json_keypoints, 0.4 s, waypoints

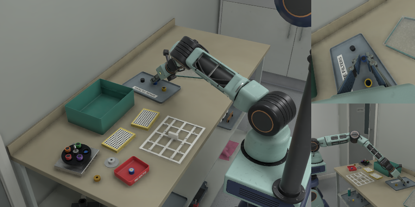R 700 -442 35, 64 -28 -71, -40 -92 1, 20. Base. Camera -130 913 1035, 43 -69 -59, -86 -51 -3
{"arm": {"points": [623.2, -408.6, 120.3, 708.4, -423.8, 34.7, 692.4, -461.0, 35.0]}, "base": [0.0, 0.0, 0.000]}

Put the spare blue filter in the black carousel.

{"arm": {"points": [623.9, -405.5, 202.4, 708.5, -418.2, 116.6, 697.7, -449.3, 117.0]}, "base": [-0.2, 0.1, 0.000]}
